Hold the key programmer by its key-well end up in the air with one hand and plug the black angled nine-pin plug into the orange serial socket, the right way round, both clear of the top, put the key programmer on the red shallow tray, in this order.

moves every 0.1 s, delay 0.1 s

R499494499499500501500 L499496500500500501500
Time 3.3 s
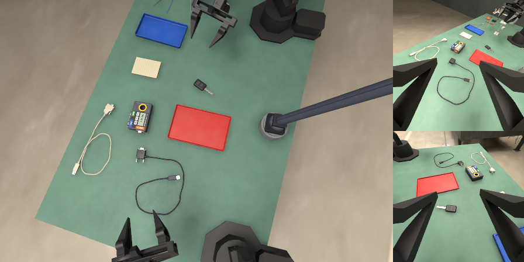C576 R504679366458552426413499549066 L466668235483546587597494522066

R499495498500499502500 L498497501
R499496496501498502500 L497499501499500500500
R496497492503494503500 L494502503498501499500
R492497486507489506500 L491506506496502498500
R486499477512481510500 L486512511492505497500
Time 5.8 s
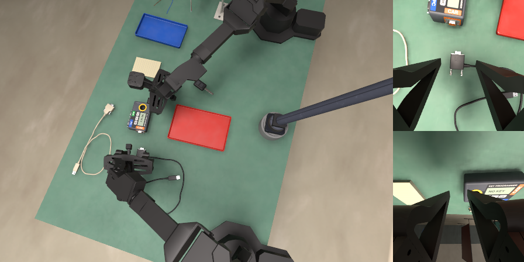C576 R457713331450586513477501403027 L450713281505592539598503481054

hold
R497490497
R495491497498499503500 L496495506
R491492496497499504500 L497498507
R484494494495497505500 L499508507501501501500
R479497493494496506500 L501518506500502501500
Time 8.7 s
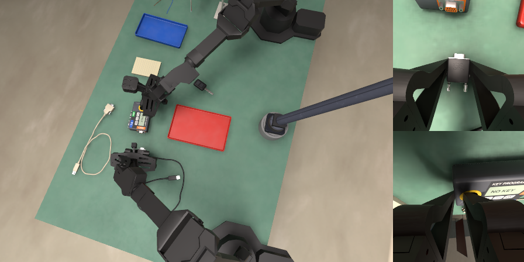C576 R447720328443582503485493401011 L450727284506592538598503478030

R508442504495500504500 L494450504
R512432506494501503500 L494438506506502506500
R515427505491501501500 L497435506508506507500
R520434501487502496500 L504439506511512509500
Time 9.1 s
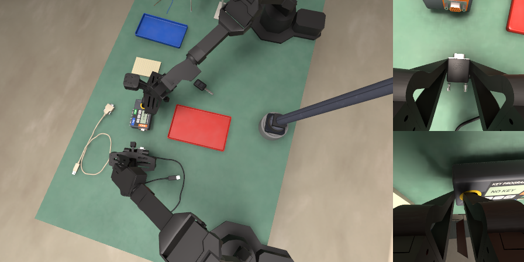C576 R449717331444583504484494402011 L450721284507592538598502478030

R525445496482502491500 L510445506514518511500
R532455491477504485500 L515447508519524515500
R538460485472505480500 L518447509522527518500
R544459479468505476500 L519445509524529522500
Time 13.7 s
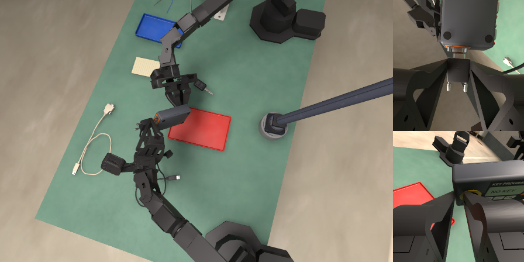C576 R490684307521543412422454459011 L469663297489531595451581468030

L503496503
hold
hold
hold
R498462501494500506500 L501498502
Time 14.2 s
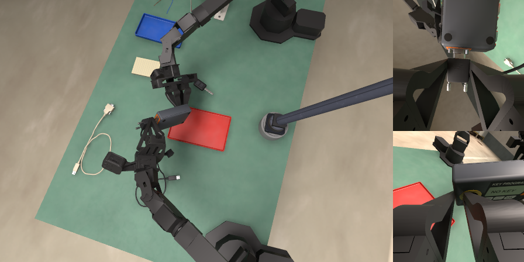C576 R491684307521543412422453459011 L469663298490530595451581469030

R496458500493501507500 L503500503500501500500
R494455501492502507500 L506503504
R492452501 L510506505499502499500
R490449502491503508500 L514508507499503499500
R489447503491504508500 L519511509498505499500
R487444504490504509500 L524514510497507499500
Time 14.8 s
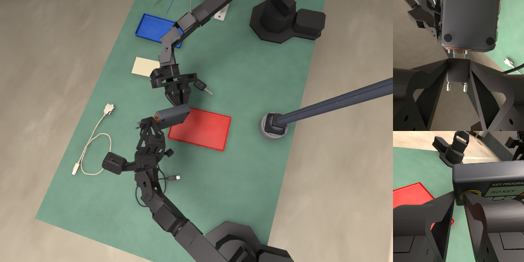C576 R490684307521543412422453459011 L469663298489530595451582468030

R485441505490505509500 L528516512
R484439505489505509500 L530517512497508499500
R483438505 L531517513497509499500
R483437504488506509500
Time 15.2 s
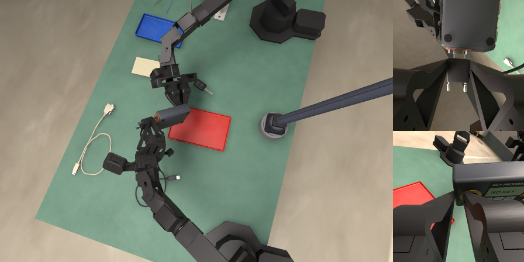C576 R490684307520544413422453458011 L469664298487530595452582468030

hold
R484437504
hold
R485440504488506508500 L529514511
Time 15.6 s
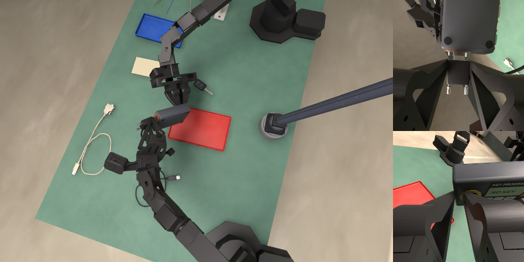C576 R490684308520544413422453458011 L469664298488529595452582469030

R488452503490505506500 L526503510498508502500
R491465501492503504500 L522492508500507504500
R494472500494502503500 L516486505501505505500
R498478499495501501500 L509483503502503505500
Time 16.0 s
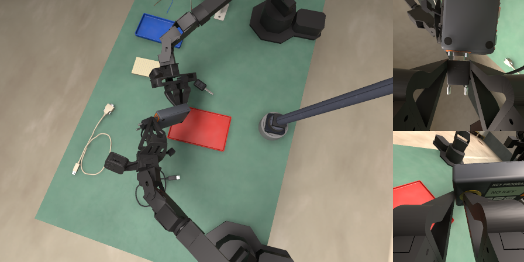C576 R490684308520544412423452458011 L470664298488529595451582468030

R501482498496501501500 L503488502501503503500
R503486497497500500500 L499492502501503501500
R504488497 L496493501500503500500
L493494500500503500500
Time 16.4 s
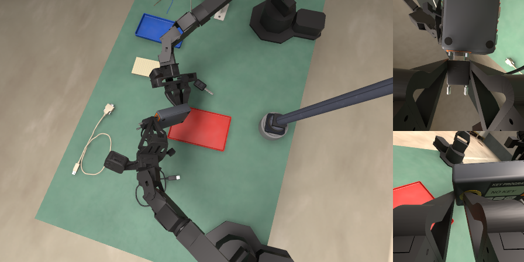C576 R490684307521543412423452458011 L470663298489530595450581469030

L493494500
R503488498 L493492500
L495492500501501501500
L496492501
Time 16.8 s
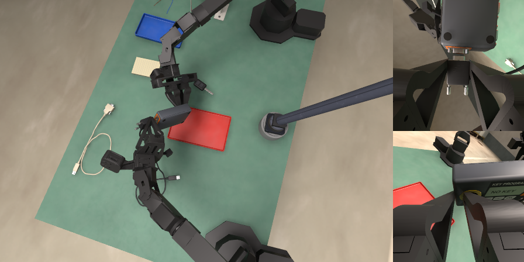C576 R491684307521543412422453458011 L469663298492531595450581469030

hold
hold
hold
R502486498 L499492501502501502500
R502485497 L500492501
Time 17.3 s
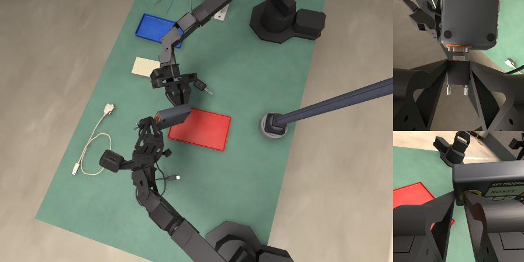C576 R491684307521543412422453458011 L469663298492531595450581469030

R502485497496500502500 L501491501502502502500
R502484497 L502491501502502502500
L502491501502502502500
R502484498496500502500 L501491501502502502500
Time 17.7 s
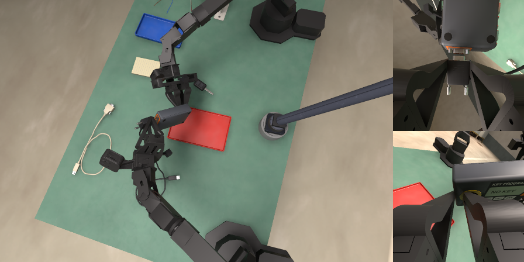C576 R491684307521542412422453459011 L469663298494531595449581470030

hold
L500492501
L499492501
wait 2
R499471500495500504500 L502497502501501501500
R496460501493501506500 L505501502500502500500
R494455502493502507500 L508504503499503500500
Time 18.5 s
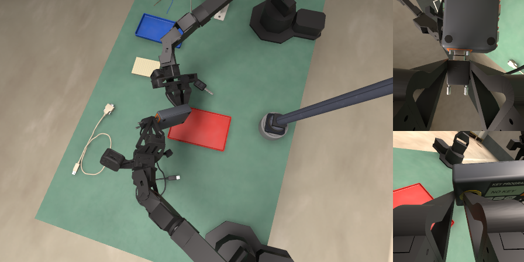C576 R491683307521541412422452459011 L470663298495531595448580471030

R492452503492503508500 L511507505
R490449504 L514510506498504499500
R487446505491504508500 L517513507
R485443505490505508500 L521515508497506499500
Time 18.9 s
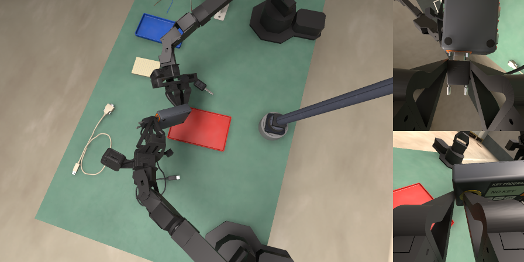C576 R491683307521542412422452459011 L470663299495531595448581472030

R484440506 L525517510496507499500
R483438506489506508500 L527518510496508499500
R482437506 L528518510
L528518510496509499500
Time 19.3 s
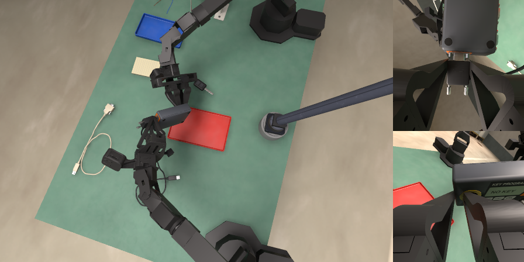C576 R490684307521543412423452458011 L471664299495530595449581471030

R483437505488506508500
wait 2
R487454504490504506500 L522503507499507501500
R491469502493503504500 L517491506501505503500
R497478500494501503500 L510484503502503503500
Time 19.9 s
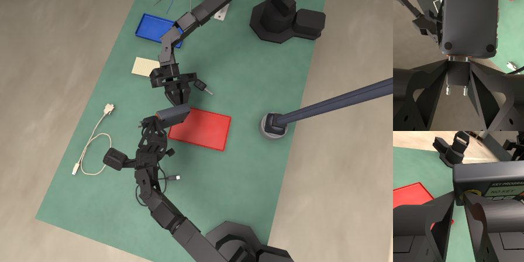C576 R490683307521543412423452459011 L471664299495530595449581471030

R502485498496500501500 L503480499503500503500
R505489497497499501500 L499478498504499503500
R507492497498498501500 L496476497504498503500
R507493497 L495476496
